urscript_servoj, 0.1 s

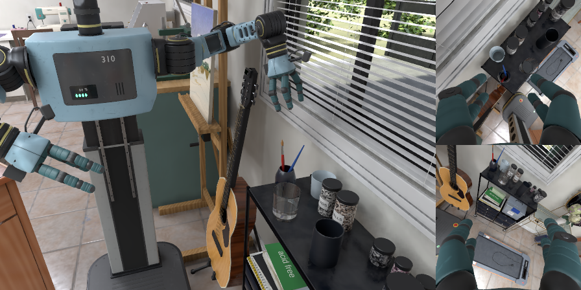R joints 48 35 -35 108 92 -80 23, 465 -30 1109, 3 78 -62, 85 31 43, 112, tips 19 -66 131, 19 66 131, -19 66 131, -19 -66 131. L joints 91 138 -70 134 -87 86 -52, 248 521 1120, 32 20 -93, 65 -76 6, 70, tips 19 43 131, 19 -43 131, -19 -43 131, -19 42 131. Torso joints 746. Camera 1036 68 1455, -84 25 -47, 29 96 -1
servoj([0.8393, 0.6111, -0.6103, 1.8790, 1.6064, -1.4003, 0.3990]) # right
rq_move(0) # right
set_thumb([0.019, -0.066, 0.131]) # right
set_index([0.019, 0.066, 0.131]) # right
set_middle([-0.019, 0.066, 0.131]) # right
set_ring([-0.019, -0.066, 0.131]) # right
servoj([1.5848, 2.4016, -1.2286, 2.3452, -1.5178, 1.4940, -0.8997]) # left
rq_move(96) # left
set_thumb([0.019, 0.043, 0.131]) # left
set_index([0.019, -0.043, 0.131]) # left
set_middle([-0.019, -0.043, 0.131]) # left
set_ring([-0.019, 0.042, 0.131]) # left
set_torso([0.746])

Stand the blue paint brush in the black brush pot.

halt
